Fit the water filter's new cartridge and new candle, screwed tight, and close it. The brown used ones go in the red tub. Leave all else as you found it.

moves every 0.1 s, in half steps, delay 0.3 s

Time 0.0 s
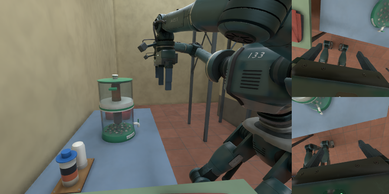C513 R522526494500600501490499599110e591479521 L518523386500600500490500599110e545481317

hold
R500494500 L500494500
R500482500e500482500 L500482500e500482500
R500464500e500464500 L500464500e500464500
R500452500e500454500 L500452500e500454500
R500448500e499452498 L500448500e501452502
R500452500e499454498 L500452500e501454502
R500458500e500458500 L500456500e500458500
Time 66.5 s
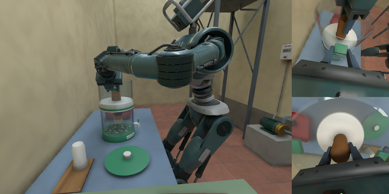C513 R455539460499600500564501423051e476488532 L458533431492564576599500510040e519504340

hold
hold
R500500500500500498512
hold
hold
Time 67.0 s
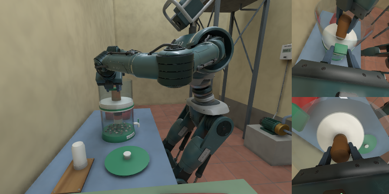C513 R455539460499600500588501453051e476488532 L458533431492564576599500510040e519504340

hold
R500500500500508498500
R500500500500546498500
R500500500500586500500
R502500500502606500500e500490498
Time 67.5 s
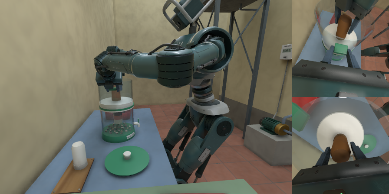C513 R455539460500600500588500452063e476489532 L458533431492564576599500510040e519504340

R502500500502610500500
R500498500500612500500
R500498500500612500500
R500500500500610500500
R500500500502610500500e500496500
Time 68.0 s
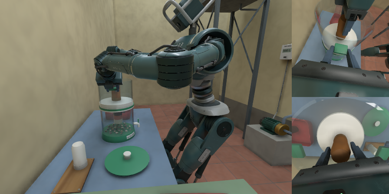C513 R455539460500600500515500401063e476488532 L458533431492564576599500510040e518504340

R500500500502610500500
R500500498500610500500
R500502500500610500500e500498500
R500500500500612498500
R500500500500612498500
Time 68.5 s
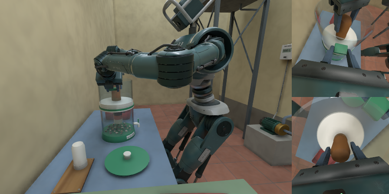C513 R455539460500600500424500435063e476488532 L458533431492564576599500510040e519504340

R500500500500610500500e500492498
R500500500502610500500
R500498500502610500500
R500500500500612500500
R500500500500612500500e500494500
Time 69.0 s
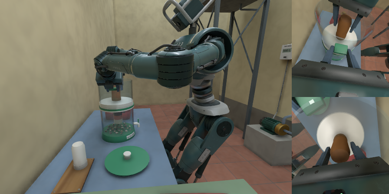C513 R455539460500600500404500529063e476486532 L458533431492564576599500510040e518504340

R502500500500612500500
R500500500500612500500
R500502502500612498500
R500500500500604498500e500492498
R500500500500564500500
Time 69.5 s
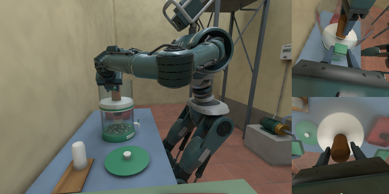C513 R455539460500600500475500597063e476486532 L458533431492564576599500510040e519504340

R500498500500524502500
R500498500500504500500
R500500500500500500460
R500500500500500500460
R500500500500500500460
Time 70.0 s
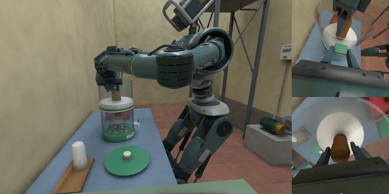C513 R455539460500600500525500597063e476485532 L458533431492564576599500510040e519504340

R500500500500500500460
R500500500500492500490
R500500500500454500490
R500498500500414500490
R500498500500392500500
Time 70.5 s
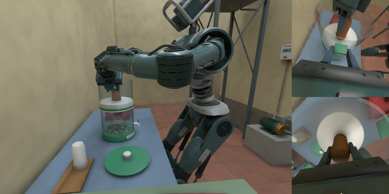C513 R455539460500600500520500598051e476485532 L458533431492564576599500510040e519504340

R500498500500388500500e500500500
R500498500498388500500
R500498500498390500500
R500498500498388500500
R500496500498390500500e500498500
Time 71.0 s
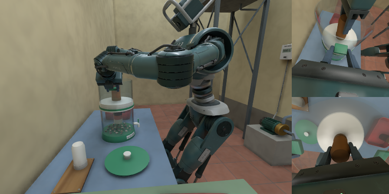C513 R455539460500600500438500578051e476486532 L458533431492565576600500510040e518504340

R500496500498388500500
R500496500498388500500
R500496500498390500500e501502506
R500496500498388498500
R500496500498388498500
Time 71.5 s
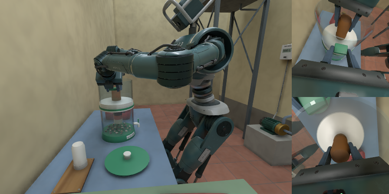C513 R455539460500600501401500488051e476487532 L458533431492565576600500510040e518504340

R500496500498388498500e502498504
R500494500498388498500
R500494500498390498500
R500494500498388498500
R500494500498388498500e500498500
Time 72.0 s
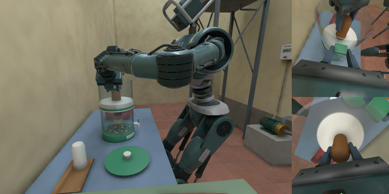C513 R455539460499600501458500409051e476487532 L458533431492564576599500510040e518504340

R500494500498390498500
R500494500498388498500
R500494500498388500500
R500494500498396500500e500498500
R500494500498434498500
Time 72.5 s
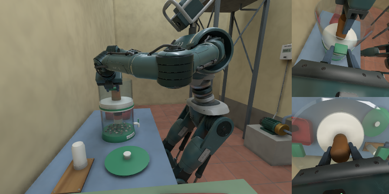C513 R455538460500600500555501417051e476488532 L458533431493564576599499510040e519504340

R502500500500474500500
hold
hold
R500478500500502498500
R500456500500506498500 L500500500500502500524
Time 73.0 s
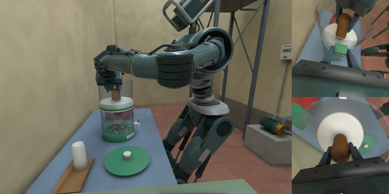C513 R455538460500600500589500454051e476488532 L458533431493565576600500510040e519504340

R500426500500516500500
R500406500500526500500
R500392500502532500500e505440489
R500390502502534500500e507436487 L500498498
R498400516500536500500e516434504 L502484482
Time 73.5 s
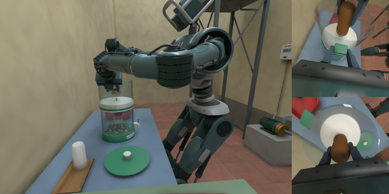C513 R455524460500600500583499444051e476482531 L458533431493565576600500509040e518504340

R494418536500538500500e522440522 L502472464500498500525
R491456567500538500500e524468553 L496472449494496495500
R488490595500536500500e526498577 L486484440489492489500
R486510611500536500500e531512588 L476506445482486484500
R486512613500536500500 L469528454476482481500
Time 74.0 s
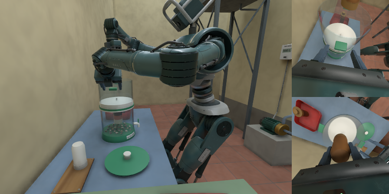C513 R454501468500600500560500420051e480467535 L458529424493566575599499510076e521501338

R486512613502536500500 L464538458472482481500
R486514611502534500500 L464538460472480481500
R486516611500536500500 L464538460472478483500
R486520609500536500500e545520563 L466538460472478483500
R487530601500538498500e544520555 L466538460473478485500
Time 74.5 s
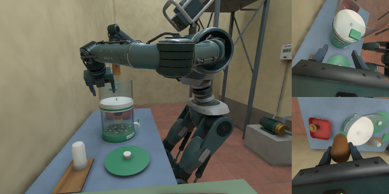C513 R450504498500600500531500405051e490472557 L450535412495581559595486527076e517497341

R486542589502538500500e541522547 L464538458473476487500
R490558573502538500500e534528538 L464538458471476487500
R493570560500538500500e533528534 L464538458471476489500
R495584546500540500500 L464536460473474491500
R497594530500540500500 L466536460473474491500
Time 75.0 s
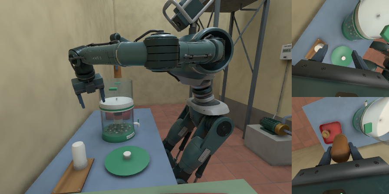C513 R447514523500600500496500400051e501479571 L441545401497593536585483551076e509494348

R498604514500538500500 L468536460473474493500
R499610506500536500500 L468540462470474495500
R500612502500534500500 L473544467474474495500e476500540
R500612500500536500500 L477550471478472498500
R500612500500536500500 L482562478486468498500
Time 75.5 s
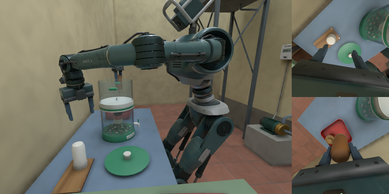C513 R446541530500600500461500408051e506487576 L431555390499599510569493572076e501494357

R500610498500534500500e489530491 L489574487494464499500
R500592498500528500500e489520491 L495566493498468500500
R500568500500522500500 L498550500500478502500
R502540500500514500500 L502530500500488502500
R502518500500506500500 L502514502500494500500
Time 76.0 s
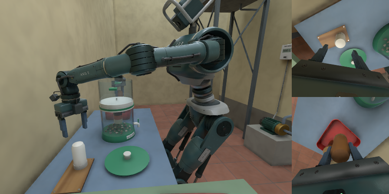C513 R446570530500600500435500424051e503495575 L427571385501600500545500589076e497501366

R500504500 L500504500
L500502500
hold
L500500500
hold
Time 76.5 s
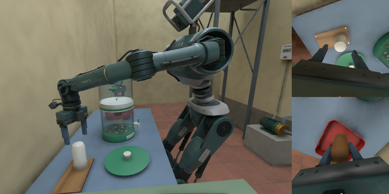C513 R446576530500600500430500428051e503497574 L427576385500600500539500592076e497503367

hold
R500514500500502500500 L502522500
R500534500 L504546500
R500556500 L502560498
R500566498 L502558498
R500560498 L502554500
R500546500 L500546500502500502460e496520520
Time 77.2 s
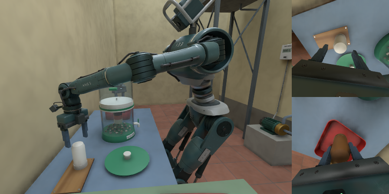C513 R446581530500600500430500429051e502500573 L428582385501600500539500592076e497507369

R502534500 L500528500500500502460
R502524502500500500517 L500510500500500500460
R500512500 L500502502500500500460
L500500500500500500460
L500498500500500500490
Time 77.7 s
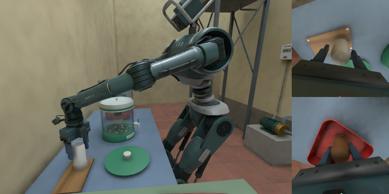C513 R446594530500600500430500429051e500505570 L428593385500600500539500592061e497512373

R500500500 L500500500500500500490
L500498500500500500490
R500496500
R500476500
R500452500 L500496500500498500500
